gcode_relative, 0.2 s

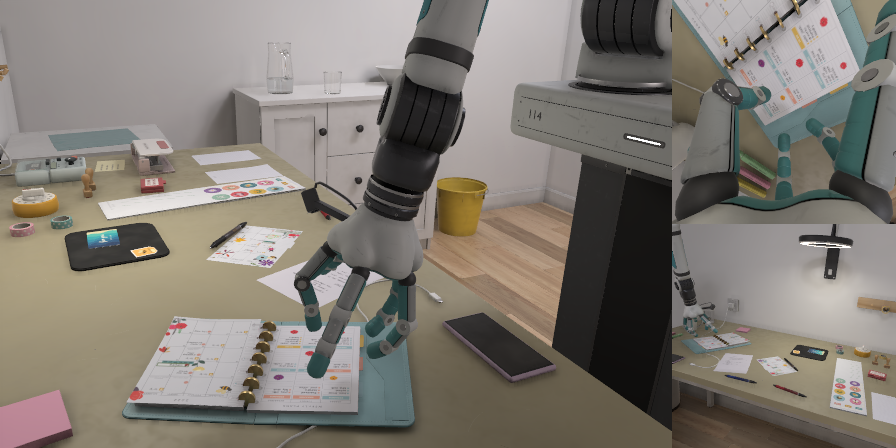R 524 82 75, 24 -11 -96, -88 40 -27, 60, tips 0 -38 147, 113 -37 129, 23 31 147, -22 31 147, -113 -37 129. Camera 774 603 418, -38 -85 -35, -91 41 1

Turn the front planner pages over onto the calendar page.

G91 G1 X-12.9 Y6.9 Z-1.6 A-0.9 B-1.9 C0.1 S59.8
